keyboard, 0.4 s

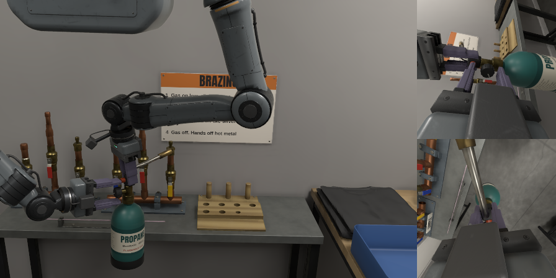R -213 476 1053, 10 99 7, 58 0 -81, 24. L -251 508 1027, 81 10 58, -7 100 -7, 50. Base. Camera 1472, 1 32 95, 100 -3 0

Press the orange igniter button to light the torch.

R> x24 L> d15 r2 w11 k2 j4
